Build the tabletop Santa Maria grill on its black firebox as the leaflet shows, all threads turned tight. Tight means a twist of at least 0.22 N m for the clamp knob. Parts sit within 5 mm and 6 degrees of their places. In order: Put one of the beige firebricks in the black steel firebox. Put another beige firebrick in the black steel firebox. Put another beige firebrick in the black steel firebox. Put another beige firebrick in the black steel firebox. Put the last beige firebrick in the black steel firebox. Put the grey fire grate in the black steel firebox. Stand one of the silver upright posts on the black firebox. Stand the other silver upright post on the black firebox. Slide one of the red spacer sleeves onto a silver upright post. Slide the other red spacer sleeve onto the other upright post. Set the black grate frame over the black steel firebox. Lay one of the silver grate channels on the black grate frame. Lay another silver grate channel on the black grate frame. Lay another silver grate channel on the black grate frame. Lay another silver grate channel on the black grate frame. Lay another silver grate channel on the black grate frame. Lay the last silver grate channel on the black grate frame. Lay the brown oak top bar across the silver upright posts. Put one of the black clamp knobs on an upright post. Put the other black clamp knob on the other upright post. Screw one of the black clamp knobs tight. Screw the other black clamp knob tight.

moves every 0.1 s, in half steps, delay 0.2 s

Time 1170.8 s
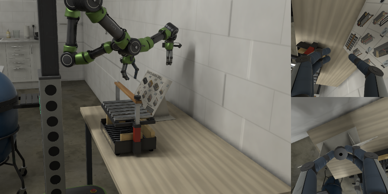C515 R541585806501600502505502400022t500482643i512520646m488521646e478550732 L479606777515597482581498559045t500532646i512470646m488470646e376580793

hold
hold
R497498495
Rt500528486i500472487 L500500496
R497500495
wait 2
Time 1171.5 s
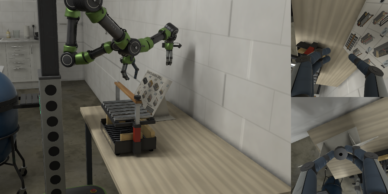C515 R541585805501600503506503400022t500482643i512520646m488521646e478551731 L479606777515597482581498559045t500532646i512470646m488470646e376580793

R498498496
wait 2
B498499500
B493496500
B486492500
B478488500
B470483500
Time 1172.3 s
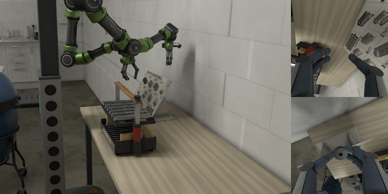C515 R541585805501600503506503400022t500482643i512520646m488521646e477551730 L479606776515597482581498559045t500532646i512470646m488470646e376581792

B463479499
B457475499
B452473499
B447470500
B443468499
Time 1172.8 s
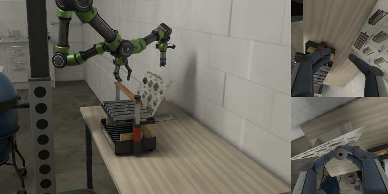C515 R528585790501600503505503400022t500482643i512520646m488521646e465551716 L466606762515597482581498559045t500532646i512470646m488470646e363580779

B439466499
B437465499
B436464500
B436463499
B436464499
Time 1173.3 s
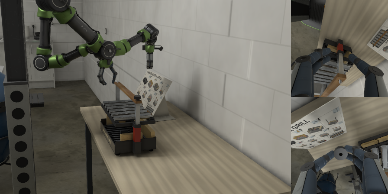C515 R506585765501600503505503400022t500482643i512520646m488521646e442551691 L444606736515597482581498559045t500532646i512470646m488470646e341581753

B437465499
B440466500
B443468499
B448470499
B453473499
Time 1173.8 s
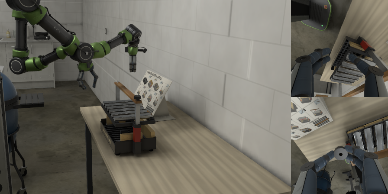C515 R481585736501600503505503400022t500482643i512520646m488521646e417551663 L419606708515597482581498559045t500532646i512470646m488470646e316581725

B459476500
L501500502 B465481500
B472485500
B479489499
B487492500
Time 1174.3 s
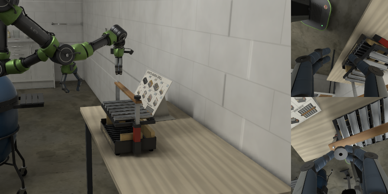C515 R463585715501600503505503400022t500482643i512520646m488521646e399551642 L400606687515597482581498559045t500532646i512470646m488470646e298581705

Rt500528487m500472487 B494496500
hold
hold
hold
hold
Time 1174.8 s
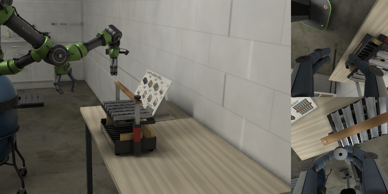C515 R458585710501600503505503400022t500481644i512520646m488520646e394551637 L396606682515597482581498559045t500532646i512470646m488470646e294581700

hold
hold
hold
hold
hold
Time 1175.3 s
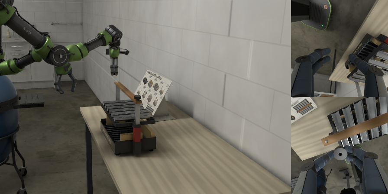C515 R458585710501600503505503400022t500481644i512520646m488520646e394551637 L396606682515597482581498559045t500532646i512470646m488470646e293581700

hold
hold
hold
R501500506498500501500
R506506520494502501500
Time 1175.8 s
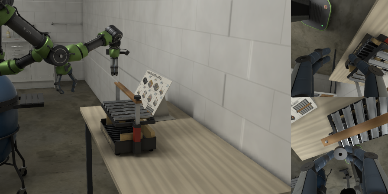C515 R458585710501600503505503400022t500481644i512520646m488520646e394551637 L396606682515597482581498559045t500532646i512470646m488470646e293581700

R511512539492502502500
R514518554489502501500
R513522556489500501500
R510524554
R507520539495498498500
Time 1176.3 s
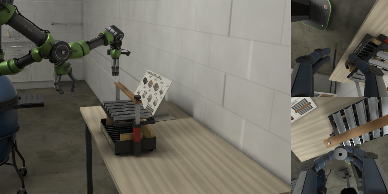C515 R460587715500600499504499400022t500481644i512520646m488520646e396546641 L396606682515597482581498559045t500532646i512470646m488470646e293581700

R504514525
R501508511499498498500
hold
hold
hold
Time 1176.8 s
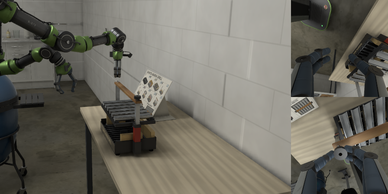C515 R462591723500600495505495400022t500481644i512520646m488520646e399536648 L396606683515597482581498559045t500532646i512470646m488470646e293581700

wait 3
R497500499502500499500
R497502499504500498500
R496512502505500497500
R497520499
R497528499
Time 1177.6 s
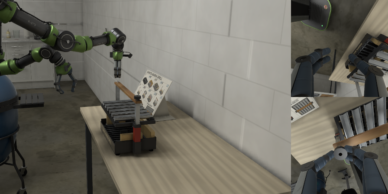C515 R462591723500600495505495400022t500481644i512520646m488520646e399536648 L396606682515597482581498559045t500532646i512470646m488470646e293581700

R496530497
R496526497
R496520497
R498512496
hold
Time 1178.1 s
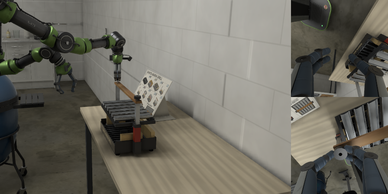C515 R462596724501600497505497400022t500481644i512520646m488520646e399537647 L396606682515597482581498559045t500532646i512470646m488470646e293581700

hold
hold
hold
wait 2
R498502496500534500500
R499502498500570500500
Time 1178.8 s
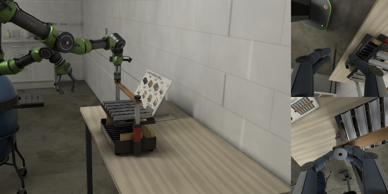C515 R462598724501600497505497400022t500481644i512520646m488520645e399537648 L396606682515597482581498559045t500532646i512470646m488470646e293581700

R499502498500600500500
R499500498500608500500t500522491i500479491m500479492
R497500499502582499500t500508498i500492498m500493498
R497500499501550497500t500499500i500501500m500501500
Rt500498500i500502500m500502500
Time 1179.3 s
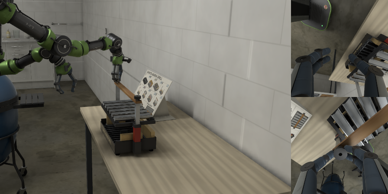C515 R462598723500600496465496406022t500481644i512520646m488520646e395542647 L396606682515597482581498559045t500532646i512470646m488470646e293581700

Rt500497500i500503500m500502500
Rt500497500i500504500m500503500
Rt500493500i500507500m500506500
hold
Rt500495501
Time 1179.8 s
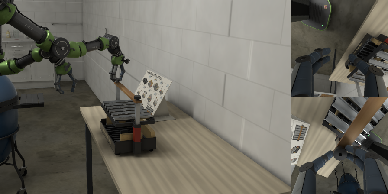C515 R462598723500600497446497416030t500477645i512523646m488524646e393543647 L396606682515597482581498558045t500532646i512470646m488470646e293581700

Rm500501501
R499496498i500500501
R499484498
R499468498
R500444496500494500500
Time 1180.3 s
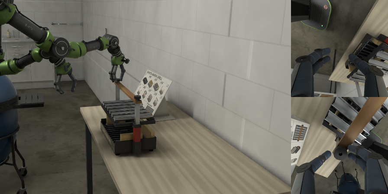C515 R462598724500600497446497416042t500470645i512529647m488529647e393543647 L396606682515597482581498559045t500532646i512470646m488470646e293581700

R502430486499486498500t500499500i500501500m500501500
R512436458501474497500
R522454424502462495500 L499496498t500499500
R535476390502456495500 L501486497501492502500
R542490368502452495500 L504470498502484504500
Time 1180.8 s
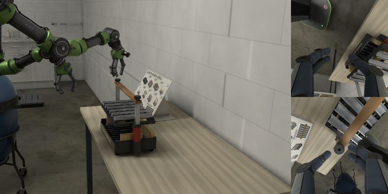C515 R463588721501600497452498412043t500469645i512529647m488529647e393543647 L396606683515597482581498559045t500532646i512470646m488470646e293581700

R548498356501454497500 L514452502503472505500
R549500351501456497500 L527440509504464507500
R549498351502458499500 L547440521502456508500
R549496351500460500500 L568446532503454510500
R549492351501462502500 L590460548503452510500
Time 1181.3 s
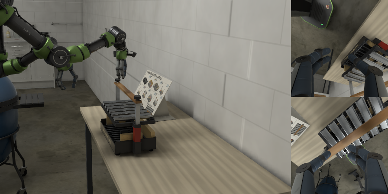C515 R472586696505600499480500402043t500469645i512530647m488529647e396552633 L398599683515598485572500569044t500531646i512470646m488470646e299581699

R548492352501464502500 L606470558503452510500
R548492352499464503500 L613476568503450510500
R546494353499466503500 L615478571503450510500
R545496351499466503500 L613478575503450510500
R543502352500466504500 L611476576503450510500
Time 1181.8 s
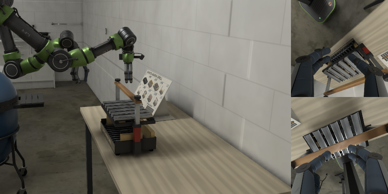C515 R482585668505600500505500400043t500469645i512530647m488529647e402554619 L417593693512599491547503588044t500531646i512470646m488470646e324580694

R543508352500464504500 L612476578505450509500
R540516356498460505500 L614478578504450507500
R533524375497458504500 L614482577504450507500
R525526404497460504500 L612484573504452507500
R514524439497468504500 L600488568502452508500
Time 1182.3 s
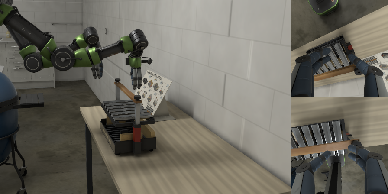C515 R490587640502600501529501404043t500469645i512530647m488529647e410550607 L439589708507600496515503599044t500531646i512470646m488470646e351570695

R506516468497476504500 L589494560503450505500
R500508487 L572502548503450505500
L556510539503450505500
L537514528503454505500
L523516518503460505500
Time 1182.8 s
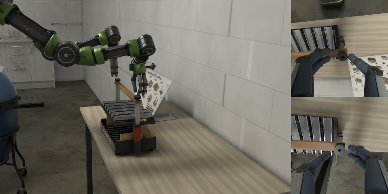C515 R494591630499600500546500411043t500469645i512530647m488529647e416544602 L457588720503600499482502598044t500531646i512470646m488470646e373554699

R496498500 L510514511502468504500
L503510505501478502500
hold
L498500501500494500500
hold
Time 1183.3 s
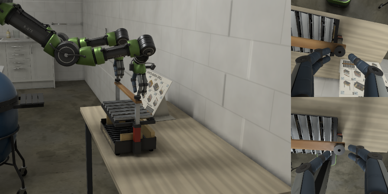C515 R493591630499600500547500411043t500469645i512530647m488529647e416544602 L462591723500600500460499591044t500531646i512470646m488470646e382543701

hold
hold
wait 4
R495496503 L493498504
hold
R494498505
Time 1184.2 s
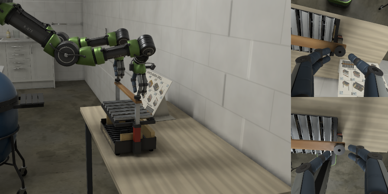C515 R493591630499600500546500411043t500469645i512530647m488529647e416544602 L462591723500600500458499591044t500531646i512470646m488470646e383542701

R495498503
hold
hold
R496500500500496500500i500499500m500499500 L496500500500496500500t500498500i500503500m500503500
R494502501502492499500t500506499i500495499m500495499 L494504501500492500500t500492498i500505499m500505499
R494506501502488499500t500502500i500498500m500498500 L494508501500488500500t500498500i500502500m500502500
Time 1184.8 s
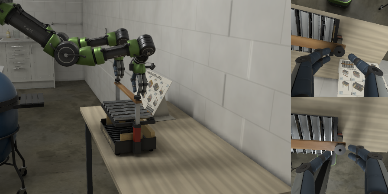C515 R493591630499600500547500411043t500469645i512530647m488529647e416544602 L462591723500600500458499591044t500531646i512470646m488470646e382543701

R492510502502486499500t500508498i500493498m500493498 L493512504498486501500t500491498i500507499m500506499
R494518501499486498500t500499500i500501500m500501500 L495518503497486499500t500502501i500500501m500500501
R494524501499488498500t500499500i500500501m500500501 L495526503497488499500t500501501
R495526503t500498501i500501501m500502501 L494528501t500503501i500499501m500499501
R495524503500500500500t500503501i500496500m500496500 L496524500500500500500t500496500i500504500m500504500
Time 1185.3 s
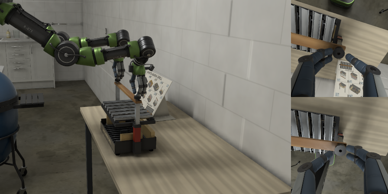C515 R493593630500600500553500415035t500474645i512525646m488525646e416544603 L461594723499600500451500587033t500525645i512475646m488474646e383542702

R496516502500524500500i500495500m500495500 L496514502500526500500t500497499i500503499m500503499
R496508502500554500500t500505500 L496506502500556500500t500485495i500511497m500511497
R496500502500592500500t500507497i500494498m500494498 L497502504500594500500t500497499i500503499m500503499
R497498504500622500500t500516494i500488496m500488496 L497498504499624498500t500487496i500512497m500510497
R497496504500642500500t500510496i500492497m500491497 L497498504501642497500t500478490i500520493m500518494
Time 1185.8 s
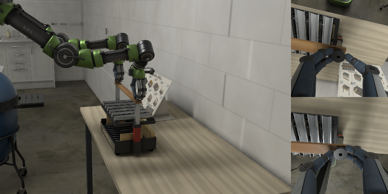C515 R493598630500600500542500409028t500477645i512522647m488523647e414545602 L461598724499600499463501593025t500521644i512478646m488479646e382543702

R499496503502650499500t500511496i500492497m500489496 L497498504501650497500t500475488i500522492m500519493
R499496503502654499500t500511496i500492497m500488496 L499498503501654497500t500477490i500521493m500517494
R498496501503652496500t500514496i500489497m500485496 L498498501503652496500t500480492i500519494m500515495
R498496501501636497500t500514495m500485495 L498500501503638496500t500482493i500518494m500514495
R498498501501608497500t500511497i500492498m500489497 L497500499503610496500t500486495i500514496m500511497
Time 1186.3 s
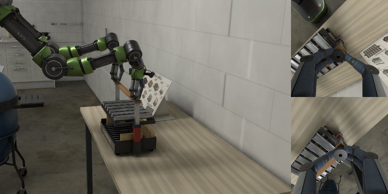C515 R493598630499600499452499412024t500480644i512519645m488522646e402558601 L462598723499600498553502585023t500519643i512478646m488480645e369557702

R499498503501548497500t500504499i500497499m500496499 L498500501501550497500t500495499i500505499m500504499
R500496504501486497500t500499500i500501500m500501500 L499498503499486498500t500501500i500499500m500499500
R498496505499426498500t500498500i500502500m500502500 L497498504500424500500t500502500i500498500m500498500
R496496506500384500500t500497500i500502500m500502500 L497498504500384500500i500498500m500498500
R496496505500360500500 L496498505502360499500i500498500
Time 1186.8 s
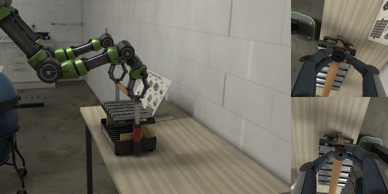C515 R493598630500600500419500441027t500478644i512521646m488523647e396563603 L462598723499600499585501553026t500521644i512477646m488479646e363562704

R495496503502350499500i500500499 L495496503502350499500
R496496502502346499500t500500499 L495496503502346499500
R496496500502348499500i500501500 L496496500503348501500
R496496500503362501500 L496496500504362500500
R496496500503386501500 L496496500503384501500t500500499
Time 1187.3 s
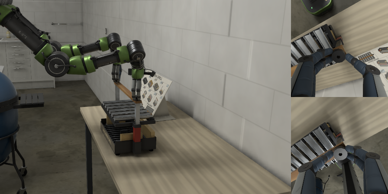C515 R493598630500600499497499400030t500476644i512523645m488525647e405556601 L461598724500600498510502599029t500522644i512475646m488477646e372554701

R494496501503424501500t500499501 L494496501503422501500
R494496501503458501500t500498502i500501501m500501500
Rt500498502i500502501
Rt500498501 L496496500500494500500
Ri500501500 L496498500t500501501m500499500
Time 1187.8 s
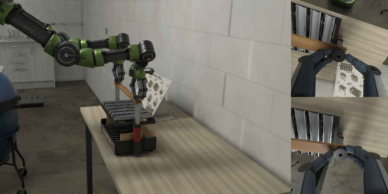C515 R493598630500600500555500416033t500475645i512524646m488525647e416544603 L461598723500600499450500587030t500523643i512475646m488477646e383542702

Rt500499500 Lt500503501m500498500
R497498499500506500500t500504500i500496500m500496500 L496498500500504500500t500500502i500503500m500502501
R496496500500528500500t500508498i500493499m500493499 L496498500500524500500t500499500m500502500
R494496501500558500500t500503500i500497500m500497500 L494498501500552500500t500487496i500511497m500511497
R495496503499594498500t500509497i500493498m500492498 L495498503500590500500t500498500i500502500m500502500
